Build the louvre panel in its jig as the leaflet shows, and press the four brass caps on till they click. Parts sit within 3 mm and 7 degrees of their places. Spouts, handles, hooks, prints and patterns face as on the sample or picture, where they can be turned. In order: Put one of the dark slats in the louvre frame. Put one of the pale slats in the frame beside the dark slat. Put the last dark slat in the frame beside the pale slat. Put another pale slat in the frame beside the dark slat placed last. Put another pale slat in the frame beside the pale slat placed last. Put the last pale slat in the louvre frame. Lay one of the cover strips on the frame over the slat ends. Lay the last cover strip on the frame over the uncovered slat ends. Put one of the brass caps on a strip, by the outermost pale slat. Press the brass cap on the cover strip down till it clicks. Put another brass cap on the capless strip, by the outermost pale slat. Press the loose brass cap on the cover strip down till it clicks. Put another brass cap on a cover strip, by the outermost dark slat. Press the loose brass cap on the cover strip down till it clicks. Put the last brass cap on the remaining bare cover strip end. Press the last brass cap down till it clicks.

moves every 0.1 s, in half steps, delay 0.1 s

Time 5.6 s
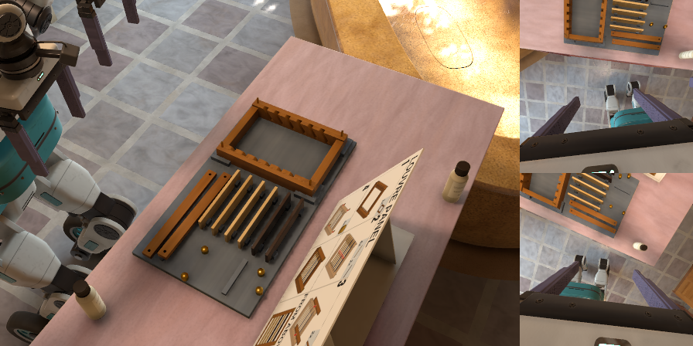C551 R407672406500600500474500404128e352620357 L424670472500600500473500404128e401621542

hold
B502500495
B507500484
B513500468
R501502497 B519499453
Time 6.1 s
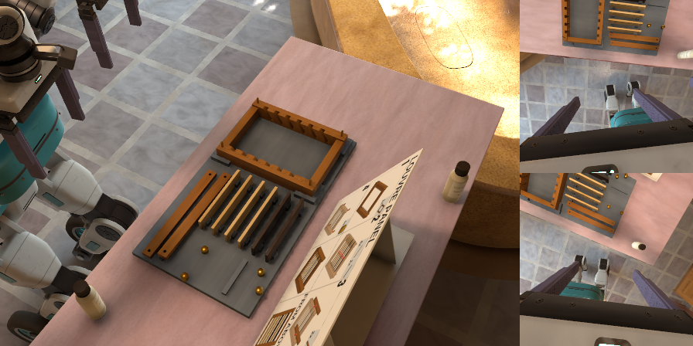C551 R407672403500600500470500404128e351620356 L426670469500600500470500405128e404621540

L501500497 B523499442
L500500496 B526498435
R499500498 B528498431
B528498432
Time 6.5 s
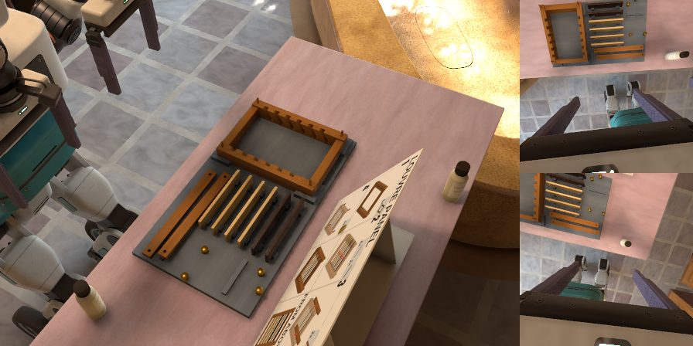C551 R405672387500600500454500411128e343620351 L436670448500600500454500411128e425620523

B525499437
B521499446
B516499457
B511499472
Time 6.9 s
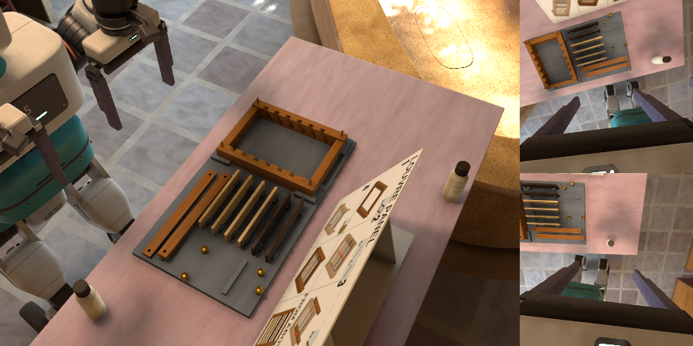C551 R400672370500600500438500421128e332620346 L442670425500600500438500421128e446620500

L500500503 B505500488
R503498503
hold
hold
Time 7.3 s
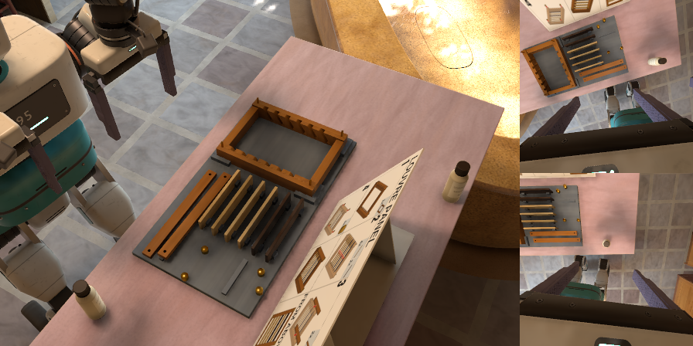C551 R399672368500600500436500424128e329620346 L442670421500600500435500424128e451621493

R499502499
hold
hold
E501500
E516496
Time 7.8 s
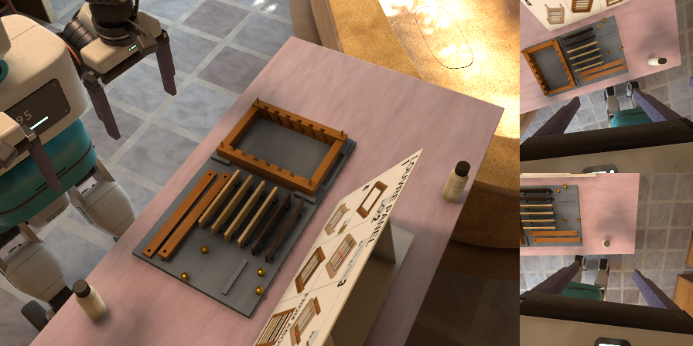C551 R399672368500600500436500424128e329620346 L442670421500600500436500424128e451621493

E544490
E578482
E606476
E620473
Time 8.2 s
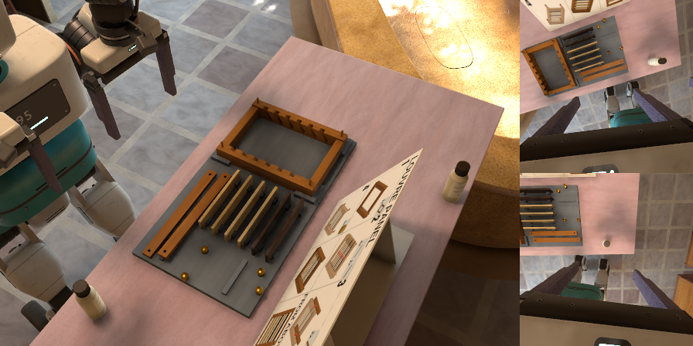C551 R399672368500600500436500424128e329620346 L442670421500600500436500424128e451621493

E616474
E595479
E560487
hold
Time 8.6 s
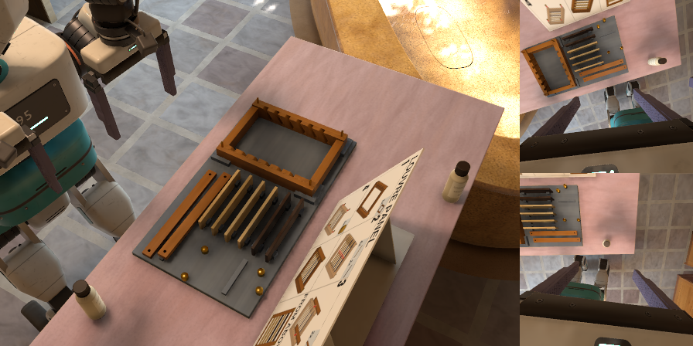C551 R399672368500600500436500424128e329620346 L442670421500600500436500424128e451621493

hold
hold
hold
hold
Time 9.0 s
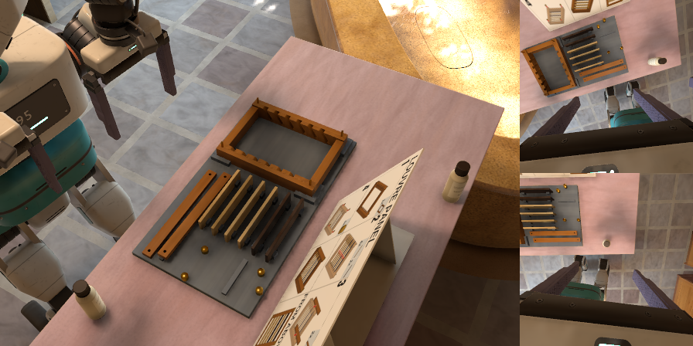C551 R399672368500600500436500424128e329620346 L442670421500600500435500424128e451621493

hold
L510508498500506500460
L520520494500512500460
L536536489500522500460
L550546487500530500500
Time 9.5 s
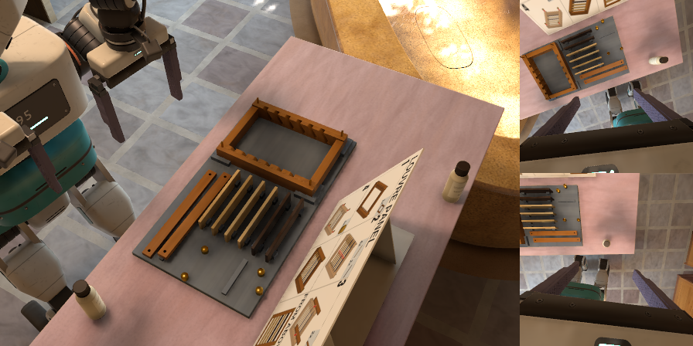C551 R399672368500600500436500424128e329620346 L445673420500600500431500428128e453622493

L556552485500534500460
L558554485500536500460e530530491
L558554483500536498460
L556552485500536498465
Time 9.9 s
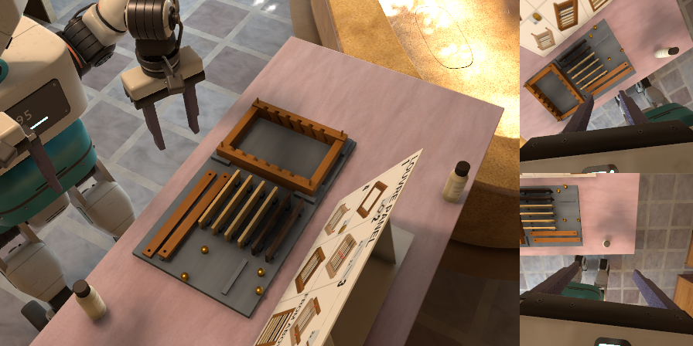C551 R399672368500600500436500423128e329620346 L457685417499600500414500449050e460629491

L556552485498536500500
L556552485498536500500
L556552485500536498500
L556552483500536498500e516528484
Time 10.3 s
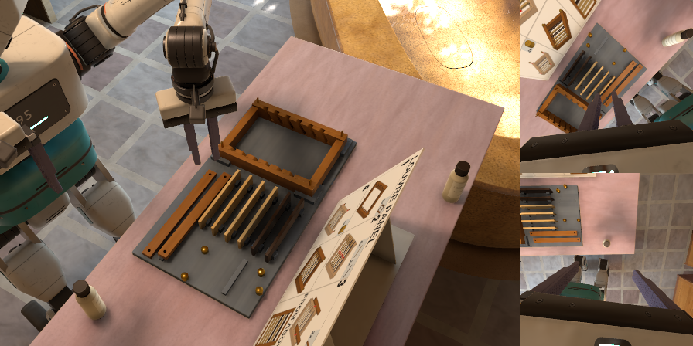C551 R399672368500600500436500424128e329620346 L470696413499600500403499474026e466637488

L554552485500536498500e514526484
L554550485500538498500e516530484
L556550485500538498500e516532482
L556552483498536500500e516532480
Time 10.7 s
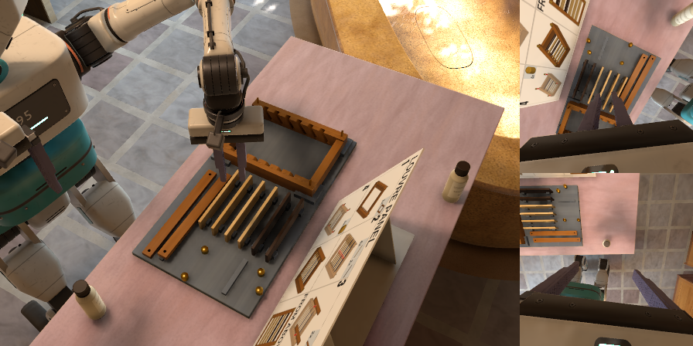C551 R399672368500600500436500424128e329620346 L482708410500600500400500502026e470643484

L556554483498536500500
L556554485500536498500
L558554485500536498500
L558556485500536498500
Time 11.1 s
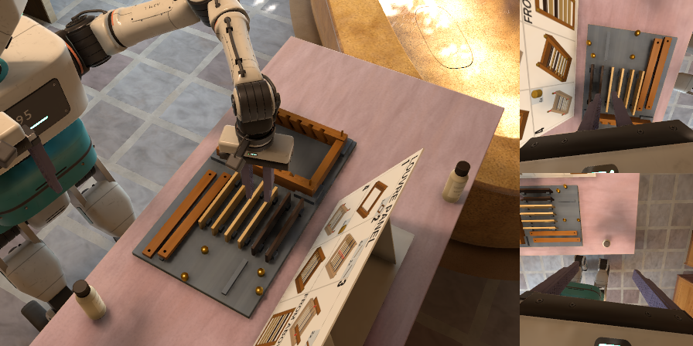C551 R399672368500600500436500424128e329620346 L495720407500600500404500529026e473651479

L552562485498534498500
L544564487498528498500
L526552492500516500500e502522482
L512534496500506500500
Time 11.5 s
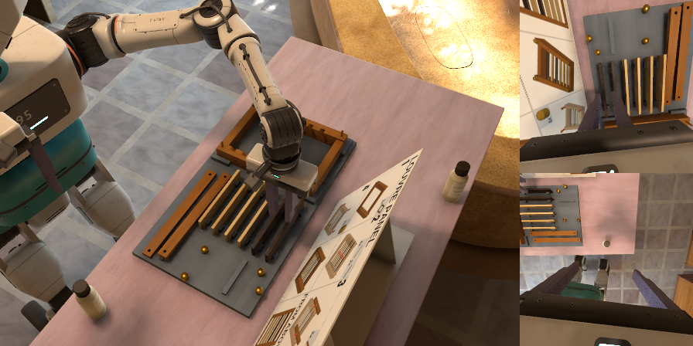C551 R399672368500600500436500424128e329620346 L505733404500600500414500550026e476660473

L504516498
hold
hold
hold
hold
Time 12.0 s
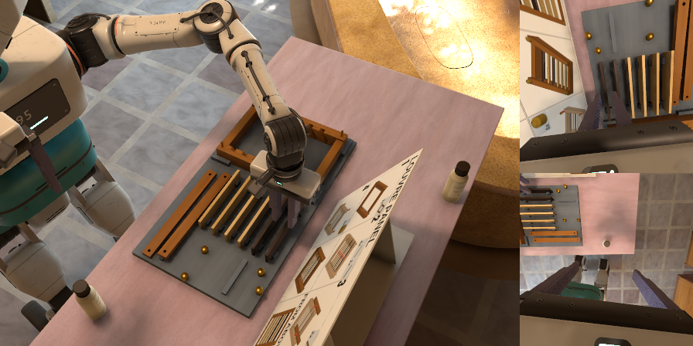C551 R399672368500600500436500424128e329620346 L506736403500600500414500551026e476662472

L500508500
L500518500
L502530498
L502536498
L502532498
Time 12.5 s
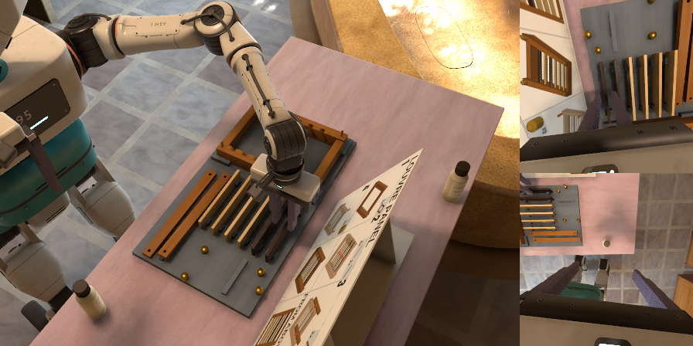C551 R399672368500600500436500424128e329620346 L506740403500600500414500551026e476664472

L500522500
L500510500
hold
hold
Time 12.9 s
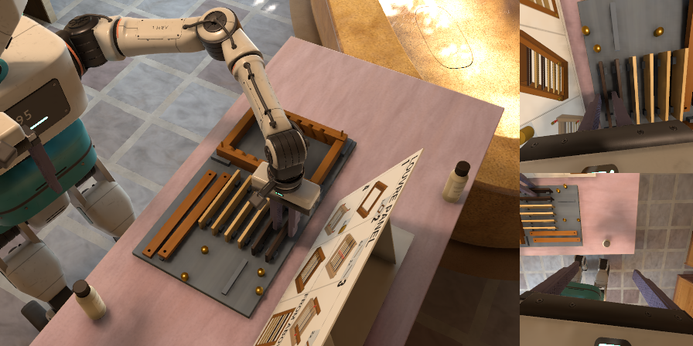C551 R399672368500600500436500424128e329620346 L506745403500600500414500551026e476666471

L500500500500500500474
hold
hold
hold
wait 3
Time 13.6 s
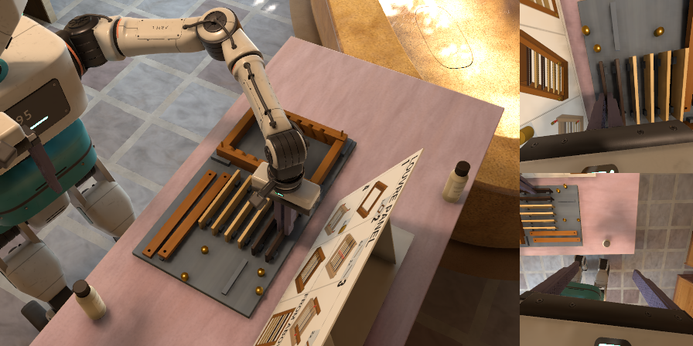C551 R399672368500600500436500424128e329620346 L506745403500600500414500551006e476666471

hold
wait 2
L500486500
L500468502
L500438506500500498500
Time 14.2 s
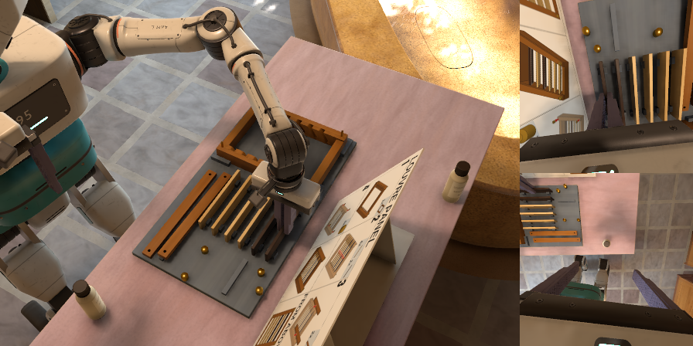C551 R399672368500600500436500424128e329620346 L506743403500600500414500551006e476666471

L502420516498500496500e493458528
L509426546490500488500e499458578
L513448578484502482500e498468628
L516474598480502478500
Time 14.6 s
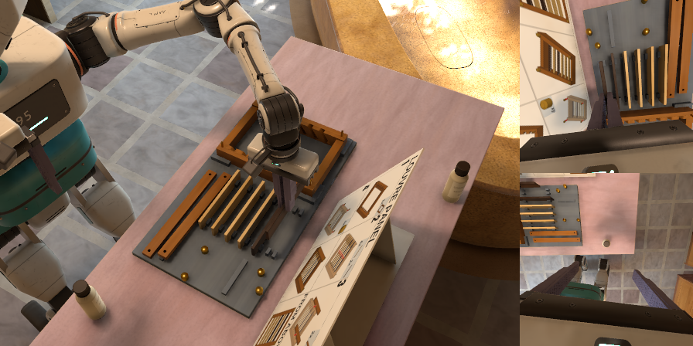C551 R399672367500600500436500424128e329620346 L508728410507600495415509551006e476658480

L516490604480502476500
L514498604480502474500
L512500604480500474500
L512500606480500476500
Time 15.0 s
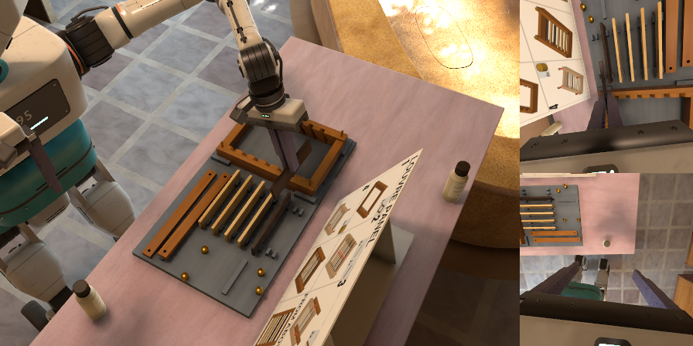C551 R399672368500600500436500424128e329620346 L511725433527594479420534549006e472661515

L514500602480502476500
L518512590482502478500
L519526570486500482500
L517534538494500490500
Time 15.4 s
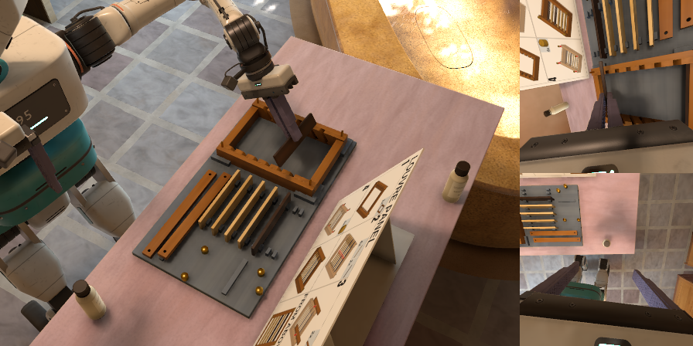C551 R399672368500600500436500424128e329620346 L514727454542584465428554543006e456679542

L514530510498500496500
L508518498
hold
hold
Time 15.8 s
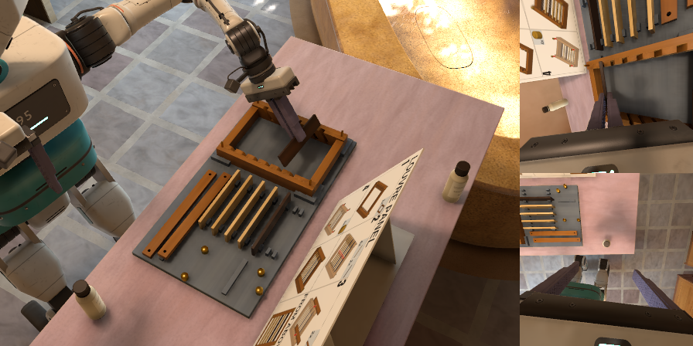C551 R399672368500600500436500424128e329620346 L517732456545581464430558542006e451684547

hold
L508516494
L516530490
L516526492
L512516496
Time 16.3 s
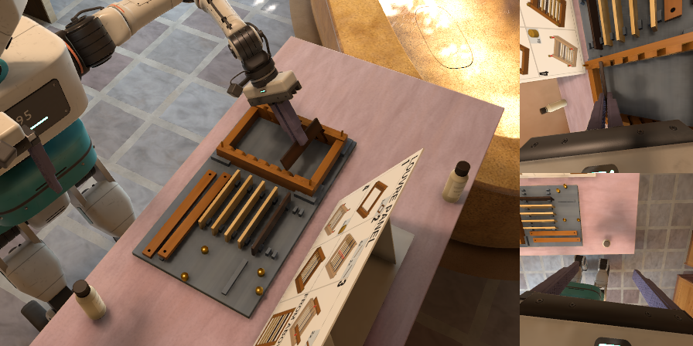C551 R399672368500600500436500424128e329620346 L518735455545582464430557542006e452682546

L512520496502496498500
L516528490506494496500
L518532486508494496500
L516528488506496496500
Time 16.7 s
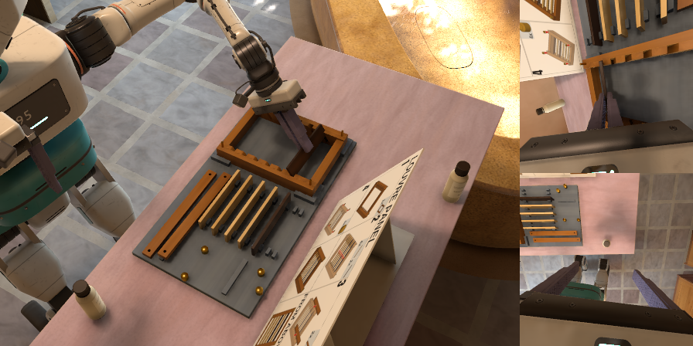C551 R399672368500600500436500424128e329620346 L522740454547582467430558542006e455681543

L508516492504498498500
hold
hold
hold
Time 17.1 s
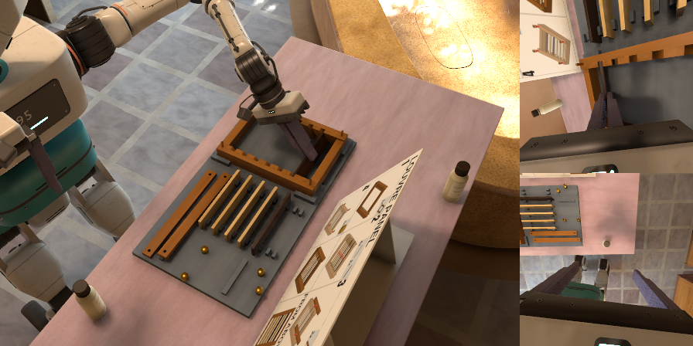C551 R399672368500600500436500424128e329620346 L524744452549582470430557542006e459679539

L500500500500500500510
L500500500500500500509
hold
hold
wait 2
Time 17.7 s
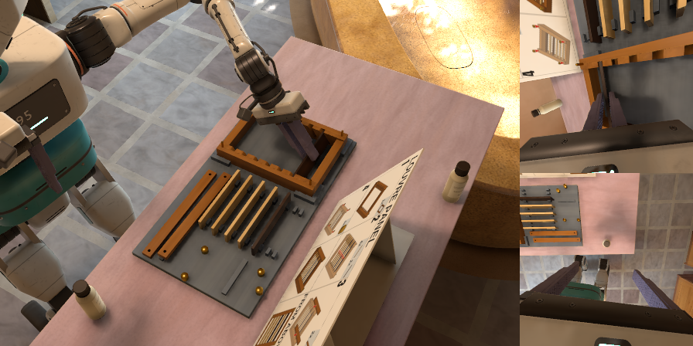C551 R399672368500600500436500424128e329620346 L524744452549582470430557542015e459679539

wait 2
L494490504
L486478508
L474460512
L462446507502500504511
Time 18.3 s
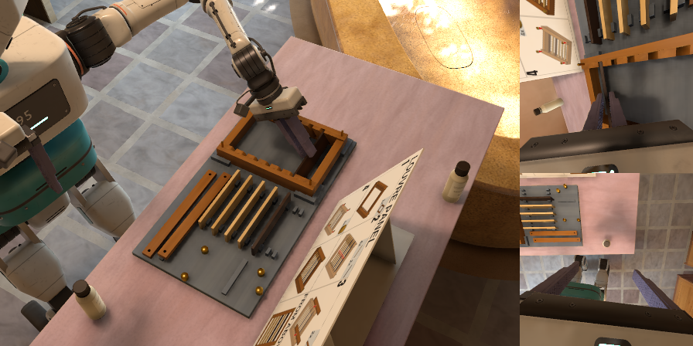C551 R399672368500600500436500424128e329620346 L522741453549582470430557542015e458679541

L452452479508500512500
L447468445514500522500
L447484423517500528500e566430411
L450494415517500528500
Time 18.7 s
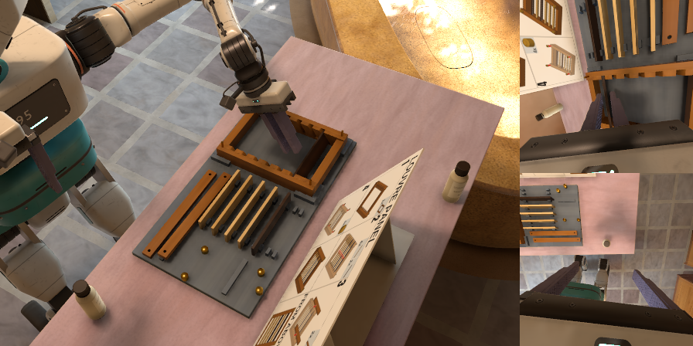C551 R399672368500600500436500424128e329620346 L511732446539589476424546546026e461675537

L452496415517500528500
L452498413517500530500
L454496413517500528500
L454498415515500528500
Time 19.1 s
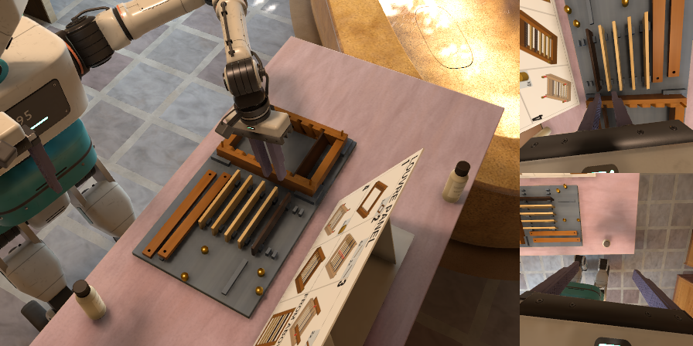C551 R399672368500600500436500424128e329620346 L500731427519598489416521550026e473662512

L457508425514500524500e512484394
L465520439512500520500
L479526464506500512500
L492526486
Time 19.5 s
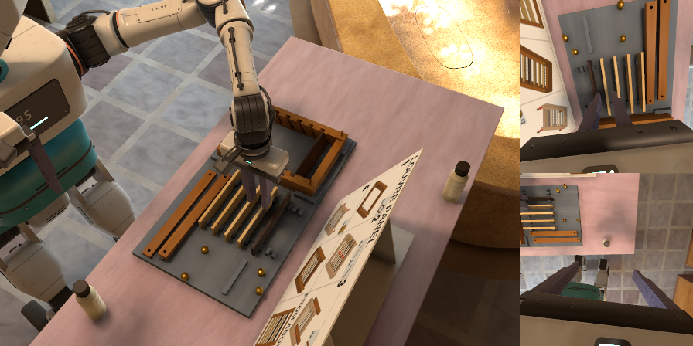C551 R399672368500600500436500424128e329620346 L492734412501600500414501551026e476658488

L500514498
L500504500
L500500500500500500500
hold
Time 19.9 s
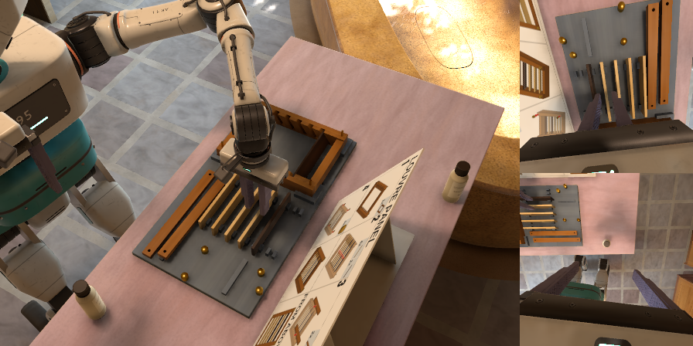C551 R399672368500600500436500424128e329620346 L491736412501600500414501551026e477660485

hold
L500508500
L502518500
L502530502
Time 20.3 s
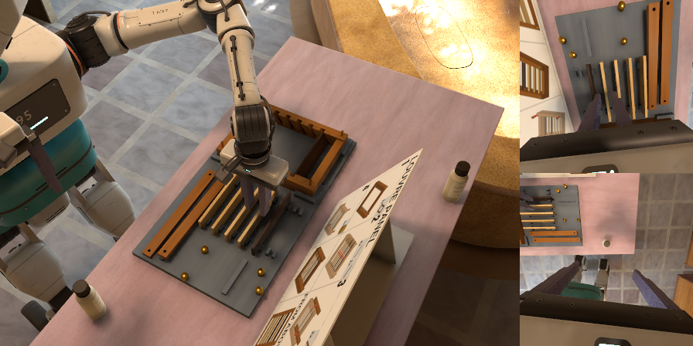C551 R399672368500600500436500424128e329620346 L491737412501600500414501551026e477660485

L500536502500502500500
L500532500
L500522500
L500512498
